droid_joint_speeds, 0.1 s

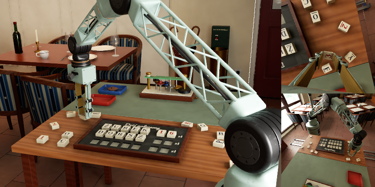R joints 36 55 69 0 55 80, 825 -568 49, 1 0 -100, 90 -43 1, 43. Torso joints 12. Base. Camera 79 854 690, 29 -90 -33, -95 -30 -2

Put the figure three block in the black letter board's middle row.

[0.03, -0.27, 0.43, -0.04, -0.16, -0.66, 0.81, 0.000, 0.000, 0.000, 0.00]
